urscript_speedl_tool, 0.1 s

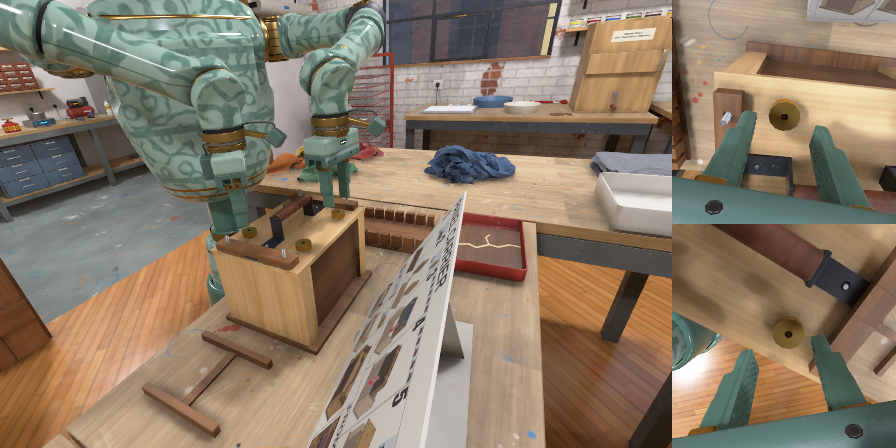R -188 238 524, -1 100 2, 26 2 -97, 44. L -15 237 579, 1 100 -1, -57 0 -82, 44. Base. Camera 457, -3 46 89, 100 7 0

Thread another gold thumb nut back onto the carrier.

speedl(in_tool([0.021, 0.021, 0.063, -0.04, -0.06, 0.49]), a=5) # right
rq_move(154) # right
speedl(in_tool([-0.006, -0.002, 0.086, 0.01, -0.03, -0.17]), a=5) # left
rq_move(152) # left
set_base([0.000, 0.000, 0.00])
